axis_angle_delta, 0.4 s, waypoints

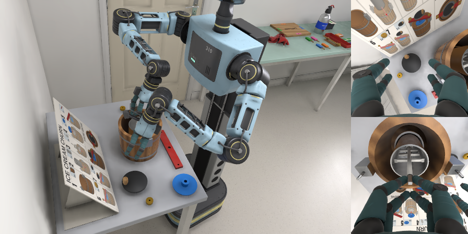R 414 -5 216, 36 -5 -93, 17 99 2, 6, tips 18 -10 131, 19 12 131, -19 8 131, -19 -6 131. L 500 156 217, 35 -9 -93, -62 -77 -16, 77, tips 19 46 131, 19 -48 131, -19 -46 131, -19 48 132. Base. Camera 797 737 952, -47 -59 -66, -84 53 12

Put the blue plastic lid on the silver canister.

right position: 0.5 -0.6 3.4; rotation: -0.04 0.01 1.00 1.5; gripper: 4.4; thumb: 0.0 -2.0 0.0; index: 0.0 1.7 0.0; middle: 0.0 2.1 0.0; ring: 0.0 -2.3 0.0
left position: -8.7 6.2 -4.3; rotation: -0.52 0.84 -0.13 4.7; gripper: 4.9; thumb: 0.0 -1.3 0.0; index: 0.0 1.6 0.0; middle: 0.0 1.2 0.0; ring: 0.0 -1.7 0.0
base: 0.0 0.0 0.0
